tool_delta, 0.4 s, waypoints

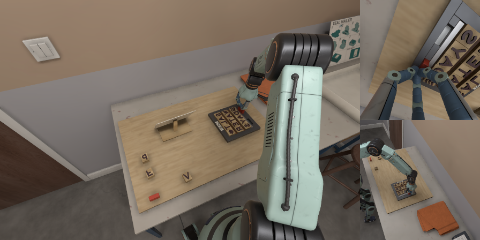R 337 656 607, 0 100 3, -91 1 -41, 0, tips 0 -11 148, 2 0 143, -7 -4 144. Base. Camera 711, 0 79 62, 100 0 0

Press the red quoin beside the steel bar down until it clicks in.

R505502493498502500500t500511495i493497498m513501497 B500500500
